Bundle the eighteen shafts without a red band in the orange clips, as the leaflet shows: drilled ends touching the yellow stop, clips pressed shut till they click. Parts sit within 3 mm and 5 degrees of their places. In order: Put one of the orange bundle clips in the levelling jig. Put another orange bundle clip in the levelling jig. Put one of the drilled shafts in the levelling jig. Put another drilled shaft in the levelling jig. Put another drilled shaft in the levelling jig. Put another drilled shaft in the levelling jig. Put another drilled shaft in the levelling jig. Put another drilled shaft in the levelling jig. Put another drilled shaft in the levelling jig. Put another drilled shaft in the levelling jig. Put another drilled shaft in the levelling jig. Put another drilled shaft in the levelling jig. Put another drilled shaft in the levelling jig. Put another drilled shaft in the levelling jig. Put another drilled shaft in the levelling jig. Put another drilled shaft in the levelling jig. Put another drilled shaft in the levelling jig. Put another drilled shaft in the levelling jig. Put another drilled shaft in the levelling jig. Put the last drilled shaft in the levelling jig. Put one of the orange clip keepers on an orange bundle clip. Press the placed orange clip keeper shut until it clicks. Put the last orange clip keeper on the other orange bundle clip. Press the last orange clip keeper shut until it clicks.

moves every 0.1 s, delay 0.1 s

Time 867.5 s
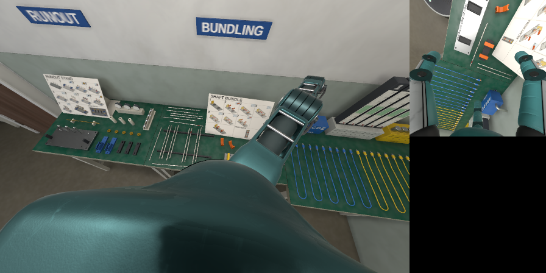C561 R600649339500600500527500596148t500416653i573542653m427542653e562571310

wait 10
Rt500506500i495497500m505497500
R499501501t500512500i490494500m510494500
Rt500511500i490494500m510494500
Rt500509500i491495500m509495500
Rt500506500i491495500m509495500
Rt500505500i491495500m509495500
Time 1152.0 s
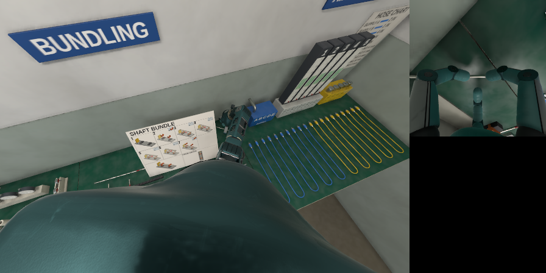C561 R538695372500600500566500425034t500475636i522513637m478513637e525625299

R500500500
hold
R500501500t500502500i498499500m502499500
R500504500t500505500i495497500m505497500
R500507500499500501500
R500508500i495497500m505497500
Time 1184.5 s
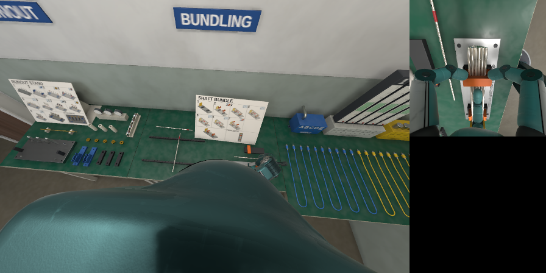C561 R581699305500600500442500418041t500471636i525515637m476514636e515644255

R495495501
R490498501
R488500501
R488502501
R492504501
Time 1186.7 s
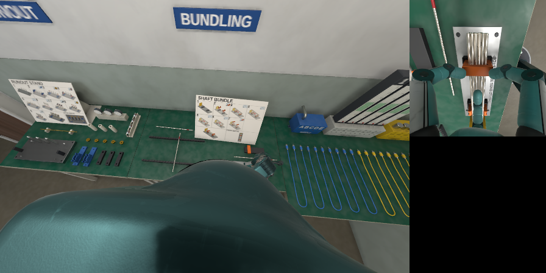C561 R575698305500600500442500418050t500466639i529517639m473516637e511644253

R500494500t500502498i500500498
R500495504500496500500i498499497
R501495510500490500500t500503498
R501496521500480500500i498499498
R500498533500469501500
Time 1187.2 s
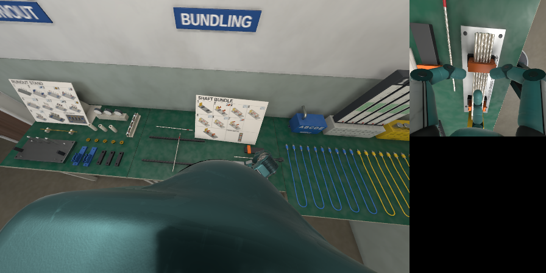C561 R576695310501600500456500410047t500469637i528516637m473516637e515644256

R499501545500460501500
R497504552500455500500
R495509551501457500500
R495514544501463501500
R496516530501475501500
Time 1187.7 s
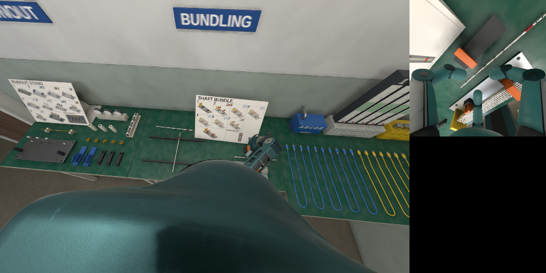C561 R574699335500600499529499404046t500469637i527516636m473516637e531636273

R497515517501486500500
R498513506501494500500
R499509501
R500505500
hold
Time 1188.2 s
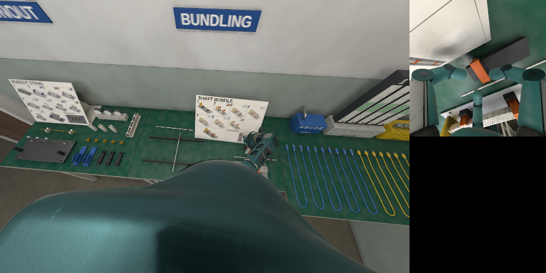C561 R573705340500600500542500409046t500469637i527516636m473516637e535633278

R501500500
hold
hold
hold
R500504500
R500508500
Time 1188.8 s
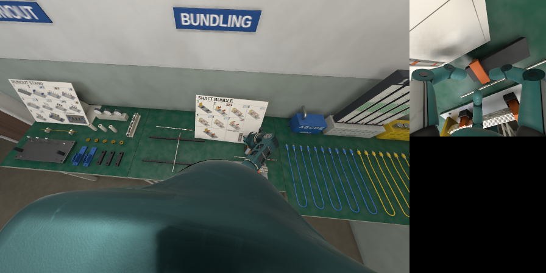C561 R573705340500600500541500409046t500469637i527516636m473516637e535633278

R500511500
R500511500500499500500
R500508500
R500505500
R500503500
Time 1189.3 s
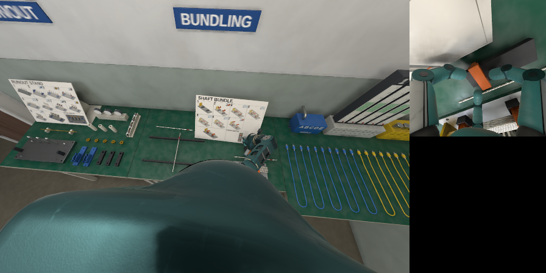C561 R573710340500600500542500409046t500469637i527516636m473516637e536632279

R500502500
hold
hold
hold
Rt500503500i496498500m504497500
hold
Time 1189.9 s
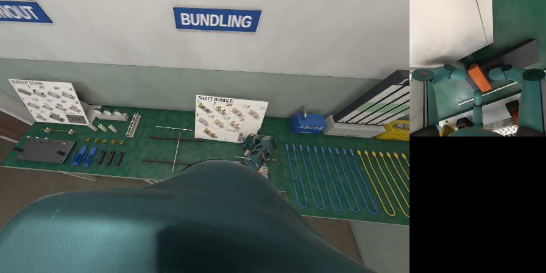C561 R573711340500600500542500409045t500469637i527515636m473516636e537632280

Ri496498500
Rt500506500i496498500m504497500
Rt500505500i496498500m504497500
Ri496498500m504497500
Rt500503500i496498500m504497500
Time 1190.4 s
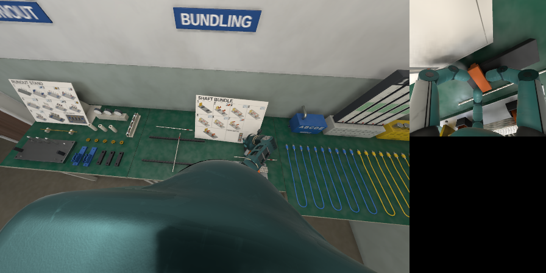C561 R573711340500600500542500409031t500476637i521512636m480512637e537632279

Rt500503500i496498500m504497500
Rt500504500i501500500m500500499
Rt500504500m499500500
Rt500505499
Rt500502499
Rt500501498i495497498m504498498
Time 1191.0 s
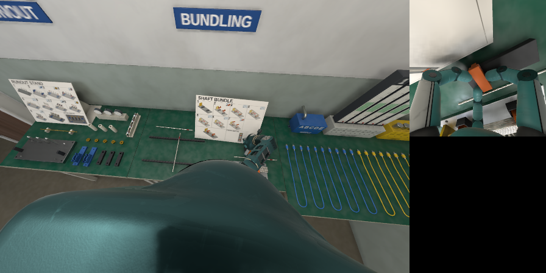C561 R574711340500600500542500409028t500481637i521512637m481511637e537632279

Rt500502497i492495496m507496496
Rt500505496i489494494m509495494
hold
R500499500m507496496
R500497500
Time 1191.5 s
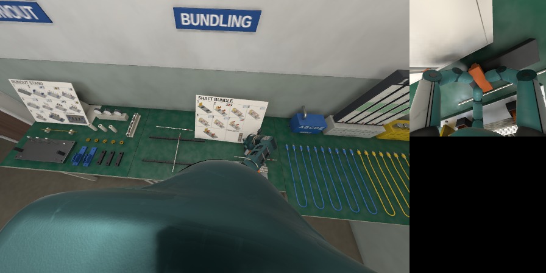C561 R573711340500600500542500409023t500482635i520512636m484509635e536632279

R500494500
R500491500
R498487498
R494482496
R486478490
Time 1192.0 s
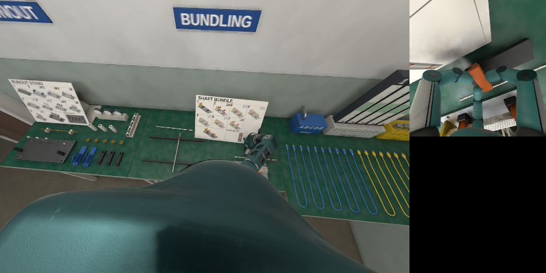C561 R573706339500600500542500409023t500482635i520512636m485509635e534634277

R477476482
R468479473
R461483467
R459489463
R460496462
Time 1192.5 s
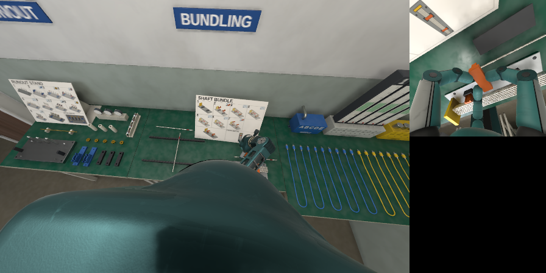C561 R558695326501600501542500409023t500482635i520512636m485509635e517643261

R464501464
R469503468
R477504476
R486505485
R493505492
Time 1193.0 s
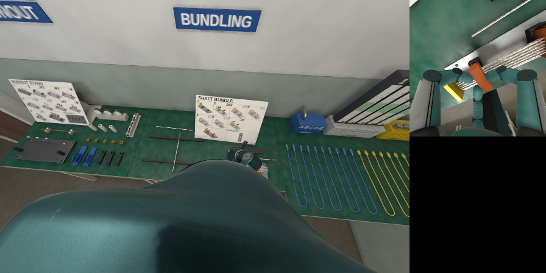C561 R541695310500600501542500409023t500482635i520512636m485509635e503645246

R498504497
R500503500
hold
hold
hold
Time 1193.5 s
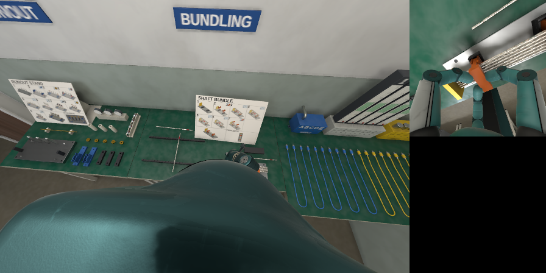C561 R540697309500600500542500409023t500482635i520512636m485509635e502645245

R500502500498501500500
R500504501496501499500
R500504501497500499500
R500503500498500500500
R500503500
R499503500
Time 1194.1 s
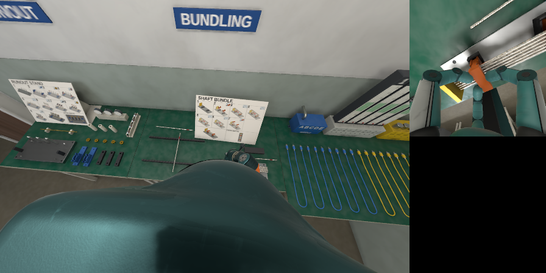C561 R540698309501600495541496409023t500482635i520512636m485509635e503645246

R500503500
R500503500
R500503500
R500504500
R500504500
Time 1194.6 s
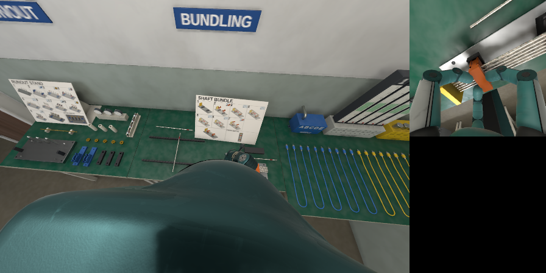C561 R540700309500600495541496409023t500482635i521512636m485509635e503645246

R500503500
hold
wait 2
Rt500503498i491495496m504497497
Rt500497500i496498498m499501499
Rt500491501i502501500m493504501
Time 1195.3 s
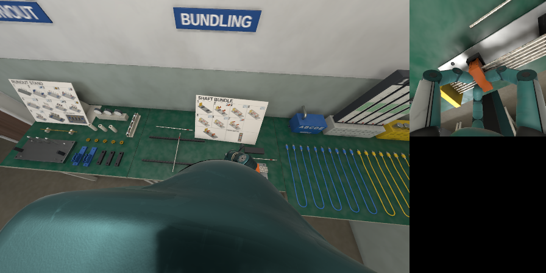C561 R540701309500600496541496409023t500482635i521512636m485509635e503645246

Rt500489501i504503500m490506501
Rt500490501i505503500m490506502
Rt500496500m495503501
Rt500499500i501501500
hold
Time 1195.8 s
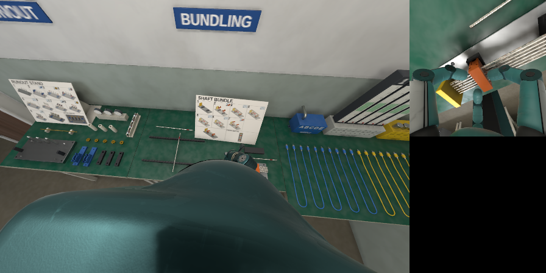C561 R540701309500600496541496409042t500471636i525515636m475515636e503645246

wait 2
R500500500501500500500
R501499500504499500500
R501497500504499500500
R500494500502500500500
R500493500
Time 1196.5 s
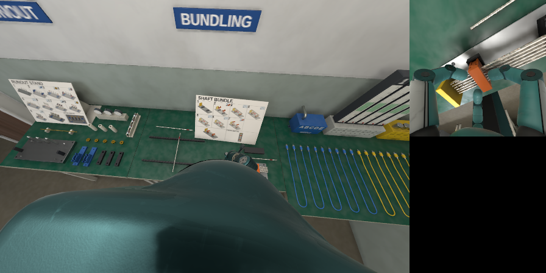C561 R540700309501600500542500409042t500471636i525515636m475515636e502645245

R500493500
R503494500
R508496499
R512499499
R513502499
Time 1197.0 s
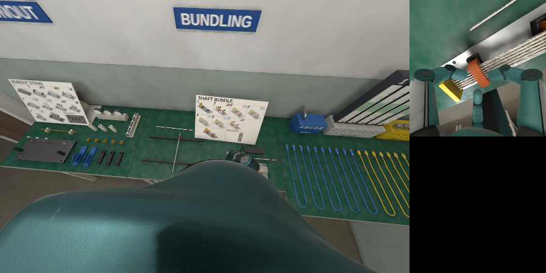C561 R543697309501600500542500409042t500471636i525515636m475515636e504645247

R509503499
R504504500
R501505500
R500506500
R500507500
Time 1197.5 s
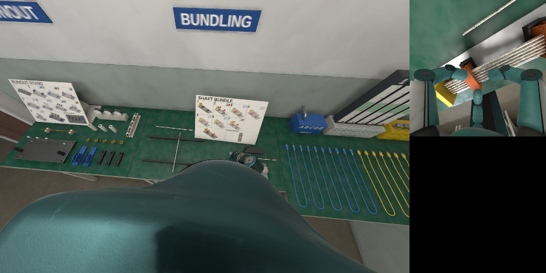C561 R546699309500600500542500409042t500471636i525515636m475515636e505645248

R500508500t500500501m500500501
R500509500m500500502
R500510499t500500502
R500510499m499500502
Rt500502501i496498499m502499501
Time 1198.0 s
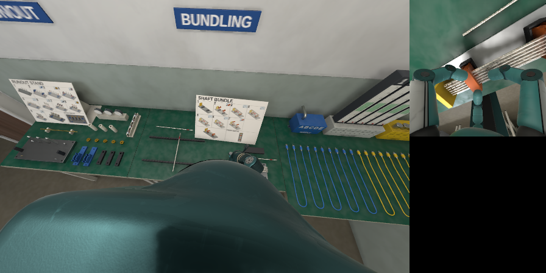C561 R546700309500600501542501409042t500471635i525515636m475515634e505645249

Rt500504500i494496497m505497500
Rt500505499i493496496m506496499
Rt500504500i495497497
R500506499t500499504i501501503m500500504
R500501498t500478519i520512518m481511519
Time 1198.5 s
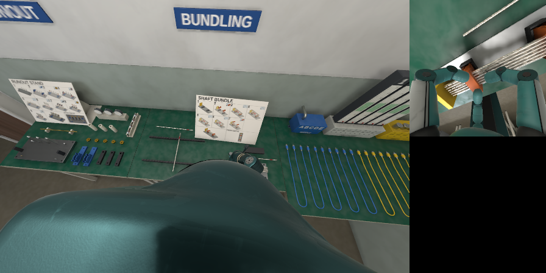C561 R546700309500600501542501409030t500475632i518511633m479512632e505645248

R500497498t500451522i545526521m456525522
R500495498t500446517i546527514m452528518
R497496497t500446506m451528507
R495490496t500478497i518510498m447530498
R496477497t500492498i508505498m467519491
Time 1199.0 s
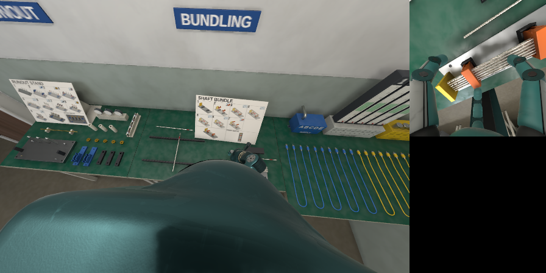C561 R546695308500600499542499409137t500418653i567539654m438536656e505645248

R496462494t500499500m494504498
R494457489t500501500m505497502
R491456486
R490462485m505497502
R490470485
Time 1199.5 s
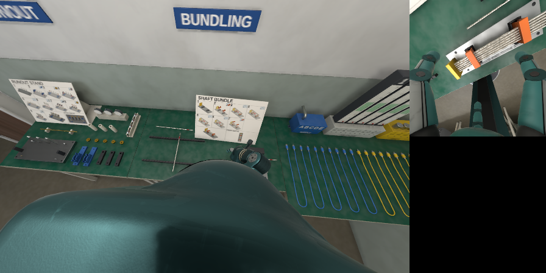C561 R542674304501600500542500409148t500415652i573542652m425543652e505645248

R492480488
R495488493
R497494497
R499498499
hold
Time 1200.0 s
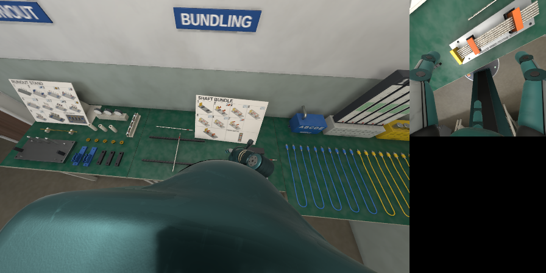C561 R539666299501600500542500409148t500415652i573542652m427542653e505645248

hold
hold
hold
hold
hold
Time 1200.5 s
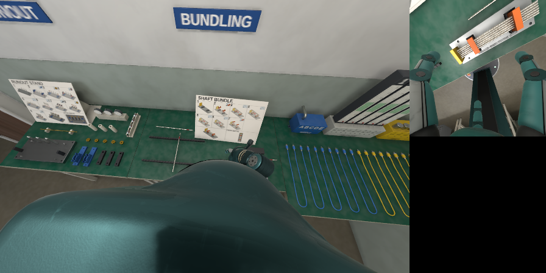C561 R539666299500600500542500409148t500415652i573542652m427542653e505645248

hold
hold
hold
hold
hold
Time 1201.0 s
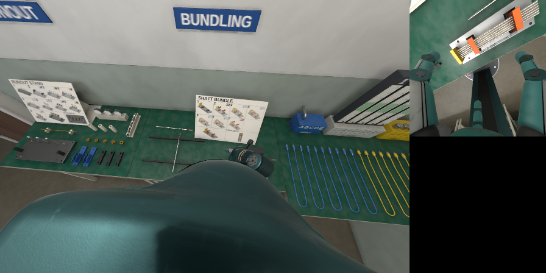C561 R539666299500600500542500409148t500415652i573542652m427542653e505645248

done
